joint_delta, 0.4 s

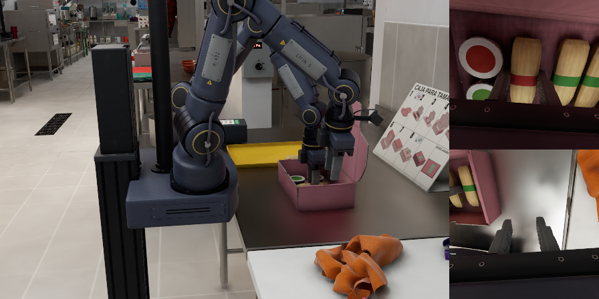R joints -13 15 -32 112 4 54 -21, 383 -274 962, 0 26 -97, 1 -97 -26, 35. L joints -39 56 -13 101 -12 35 42, 413 -16 823, 0 0 -100, 1 -100 0, 37. Torso joints 513. Base. Camera -1 -1405 1366, 10 95 -28, 99 -11 -2

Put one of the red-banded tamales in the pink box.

L501500500499500502499515 B500500500
